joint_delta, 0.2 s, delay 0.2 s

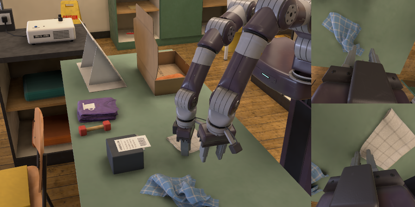R joints -37 73 18 50 -3 46 70, 457 99 14, -5 -9 -99, -50 -86 11, 22. L joints 27 42 22 80 20 46 -133, 461 333 152, -1 -28 -96, -100 1 0, 41. Torso joints 807. Base. Camera 848 1188 815, -22 -86 -47, -97 25 -1

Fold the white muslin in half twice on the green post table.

R503493508510498491499493 L500501499499500501501500 B500500500
